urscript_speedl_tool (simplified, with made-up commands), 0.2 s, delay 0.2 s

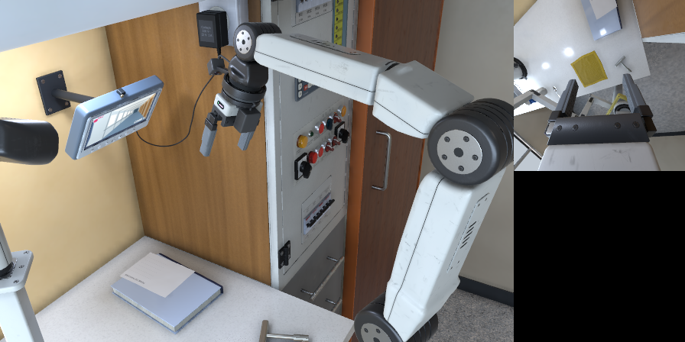R -68 342 733, -33 93 13, 76 19 62, 68. Camera 1690, -2 47 88, 100 4 0

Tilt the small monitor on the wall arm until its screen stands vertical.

speedl(in_tool([0.099, -0.081, 0.056, 0.20, 0.59, -0.34]), a=5)
rq_move(0)
